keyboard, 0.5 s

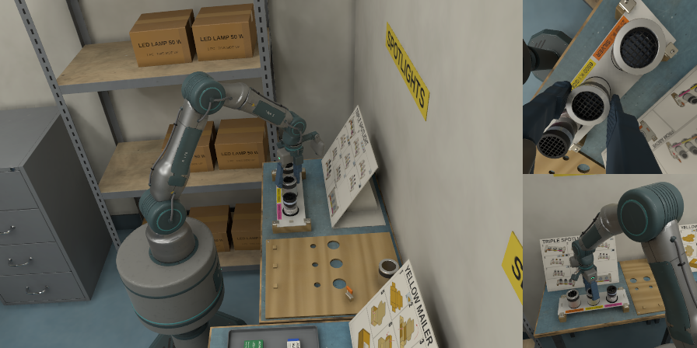R 21 1091 1409, -1 100 1, 92 1 40, 60. Base. Camera 1183, -6 60 80, 99 10 0

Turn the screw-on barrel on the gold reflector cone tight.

> d2 r1 s14 e26 x10
